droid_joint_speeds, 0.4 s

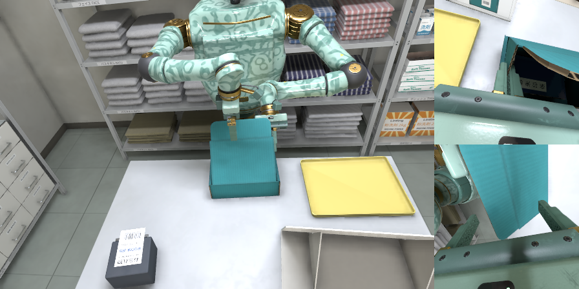R joints 99 13 -83 80 140 -124 23, 488 -29 245, -11 1 -99, 99 -2 -11, 110. L joints 75 33 -97 125 48 -110 130, 487 100 120, 78 0 -63, -1 -100 -2, 2. Torso joints 337. Base. Camera 1234 9 827, -74 -10 -66, -3 99 -11

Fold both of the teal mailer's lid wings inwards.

[-0.26, -0.22, 0.03, -0.15, -0.34, 0.11, -0.03, 0.00, 0.00, 0.00, 0.00, 0.00, 0.00, 0.00, 0.00, 1.00, 0.000, 0.000, 0.000, 0.000]
